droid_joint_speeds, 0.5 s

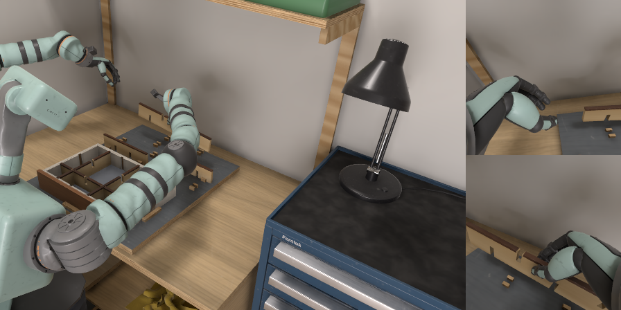R joints 120 31 -81 53 -103 54 -133, 747 73 145, -2 54 -84, 100 3 0, 3, tips 13 31 105, 17 47 105, 4 47 106. L joints 137 84 -104 83 -91 56 -134, 703 302 234, 21 -51 -84, -93 -38 0, 22, tips 13 -22 105, 18 -57 105, 3 -57 105. Torso joints 89. Base. Camera -238 -817 839, 72 46 -52, 58 -81 8

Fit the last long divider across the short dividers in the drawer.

[0.09, 0.32, -0.12, 0.77, -0.32, 0.00, 0.64, 1.00, 0.000, 0.000, 0.000, 0.000, 0.000, 0.000, 0.000, -0.002, -0.002, 0.00, 0.00, 0.00, 0.00, 0.00, 0.00, 0.00, 0.72, 0.000, 0.000, 0.000, 0.000, 0.000, 0.000, 0.000, 0.000, 0.000, 0.000, 0.000, 0.000, 0.000]
